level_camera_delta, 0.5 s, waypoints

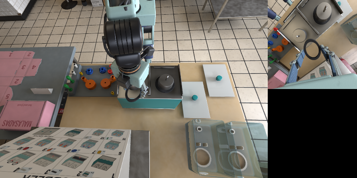R -35 470 210, -1 100 2, 87 2 -49, 67. Base. Camera 780, -7 91 41, 100 7 0

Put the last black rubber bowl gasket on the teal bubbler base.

R489495578509449495499 B500500500
